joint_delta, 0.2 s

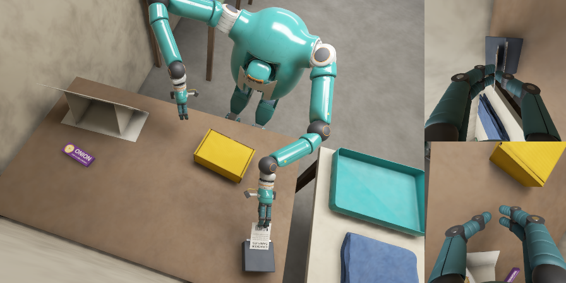R joints 121 80 -123 119 97 -38 23, 462 -231 148, 24 25 -94, 81 48 33, 13, tips 0 -16 145, 12 15 147, -12 14 146. L joints 67 37 -40 67 11 -68 65, 754 296 143, 75 34 -57, -51 -25 -82, 0, tips 0 7 144, 12 -7 146, -12 -7 145. Torso joints 465. Base. Camera 1024 154 1146, -44 -18 -88, -46 89 5

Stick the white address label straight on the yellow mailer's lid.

R500499500500500500501501t500500500i500500500m500500500 L500500500499500500500500t500495498i500505498m500505498
